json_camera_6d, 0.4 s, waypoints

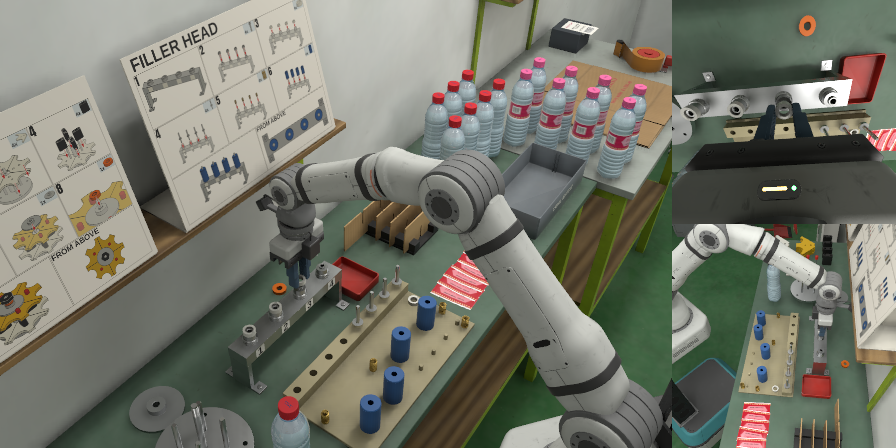R -74 107 1361, 1 78 63, 60 -51 62, 23. Base. Camera 1084, -1 -78 -63
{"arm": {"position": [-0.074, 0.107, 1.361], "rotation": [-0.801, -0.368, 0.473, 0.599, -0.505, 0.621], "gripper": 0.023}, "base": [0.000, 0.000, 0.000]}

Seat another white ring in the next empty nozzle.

{"arm": {"position": [-0.075, 0.118, 1.371], "rotation": [-0.800, -0.368, 0.473, 0.600, -0.505, 0.621], "gripper": 0.000}, "base": [0.001, 0.000, 0.000]}
